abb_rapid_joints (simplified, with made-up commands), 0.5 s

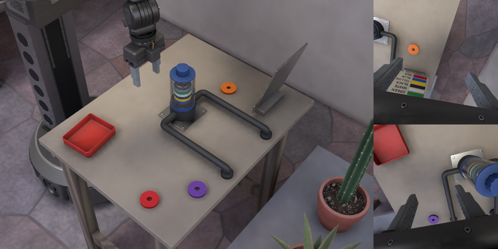R joints 119 14 -117 83 -75 30 161, 581 -156 236, 0 0 -100, 7 100 0, 65. L joints 133 17 -132 77 -74 45 141, 590 250 327, 0 0 -100, 0 100 0, 110. Torso joints 693. Base. Camera 1276 -863 1119, -41 53 -74, 79 62 0
T_ROB_R: MoveAbsJ [119.3,13.6,-116.8,83.0,-74.6,30.4,160.8], v10, fine, tool0;
T_ROB_R: g_MoveTo 65.3;
T_ROB_L: MoveAbsJ [132.7,16.8,-132.3,77.0,-74.0,45.3,141.2], v10, fine, tool0;
T_ROB_L: g_MoveTo 110.0;
Set_torso [692.7];
Set_base [0.0,0.0,0.0];

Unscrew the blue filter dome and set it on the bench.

T_ROB_R: MoveAbsJ [116.2,-3.4,-117.2,62.3,-77.2,35.9,161.5], v300, fine, tool0;
T_ROB_R: g_MoveTo 65.5;
T_ROB_L: MoveAbsJ [132.7,16.7,-132.2,77.0,-74.0,45.3,141.2], v10, fine, tool0;
Set_base [-0.1,0.0,0.0];
